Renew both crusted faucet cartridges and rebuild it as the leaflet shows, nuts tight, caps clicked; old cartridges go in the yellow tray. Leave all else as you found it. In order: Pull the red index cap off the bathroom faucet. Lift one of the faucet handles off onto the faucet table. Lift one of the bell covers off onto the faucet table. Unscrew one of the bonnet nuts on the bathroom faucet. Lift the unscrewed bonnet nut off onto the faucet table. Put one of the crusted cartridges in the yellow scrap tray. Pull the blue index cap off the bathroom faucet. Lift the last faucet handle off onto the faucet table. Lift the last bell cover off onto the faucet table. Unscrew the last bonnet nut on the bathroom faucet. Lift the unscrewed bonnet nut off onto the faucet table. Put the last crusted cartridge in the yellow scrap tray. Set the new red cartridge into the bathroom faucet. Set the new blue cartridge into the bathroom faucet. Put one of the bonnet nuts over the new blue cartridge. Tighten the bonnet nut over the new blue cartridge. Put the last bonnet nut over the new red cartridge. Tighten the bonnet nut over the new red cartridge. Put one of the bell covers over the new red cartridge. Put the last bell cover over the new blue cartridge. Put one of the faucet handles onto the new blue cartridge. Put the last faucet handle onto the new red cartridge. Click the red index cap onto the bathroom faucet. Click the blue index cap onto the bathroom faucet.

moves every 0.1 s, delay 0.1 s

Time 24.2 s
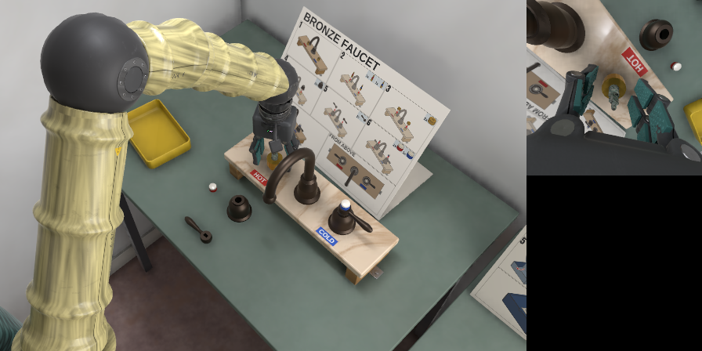C557 R503759434500600499404500528059e450620364

hold
hold
R499501500500500500460
R499501500500500500460
R500501500500500500460
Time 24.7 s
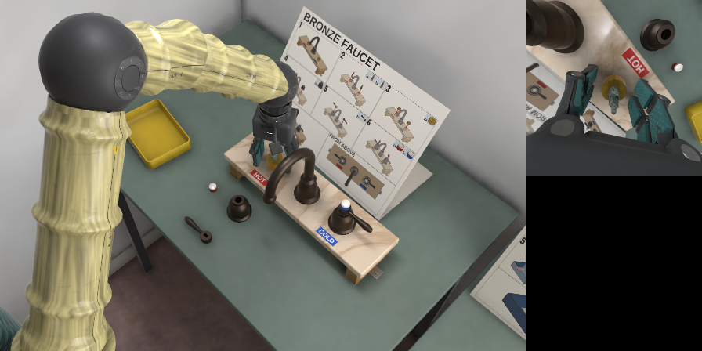C557 R503760434500600500404500528051e450620364

R500501499500500500460
hold
hold
R499501500500488500500
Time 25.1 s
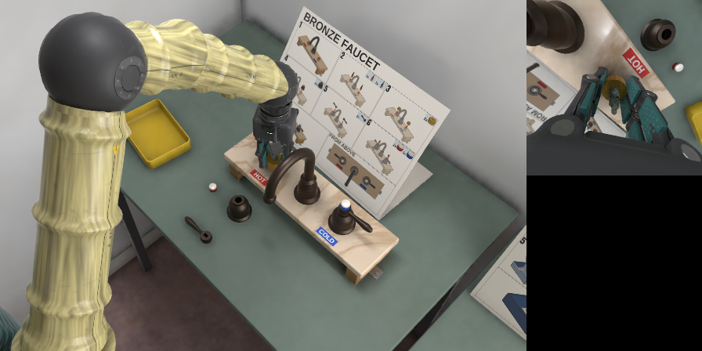C557 R503760434500600500404500528032e450620364

R499501500500467500500
R499500499500451500500e537496478
R500500499500445500500
R500500499500445501500e544501474
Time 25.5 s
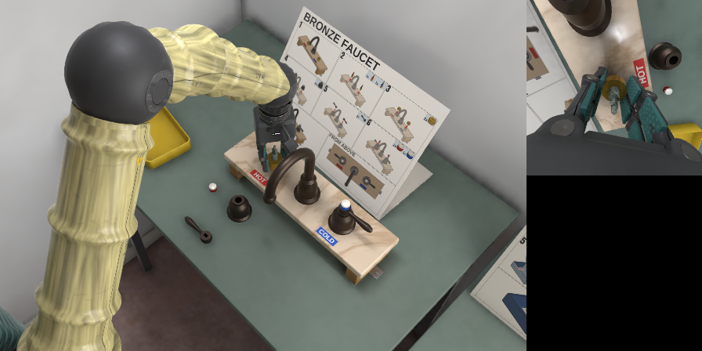C557 R503760434500600500403500476032e458619360

R500500500500445501500
R500500500500446501500e544507475
R500500500500446501500e546510476
R500500500499446501500e545512477
